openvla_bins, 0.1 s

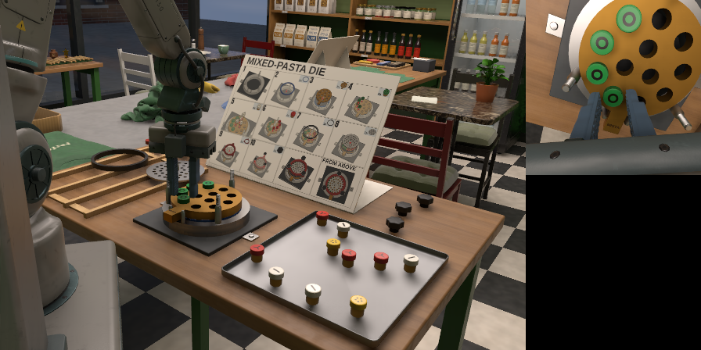R -146 26 920, -3 93 36, 98 11 -19, 27. Base. Camera 437, 3 -93 -36

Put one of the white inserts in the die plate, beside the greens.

132 120 120 128 134 130 62 128 128 128
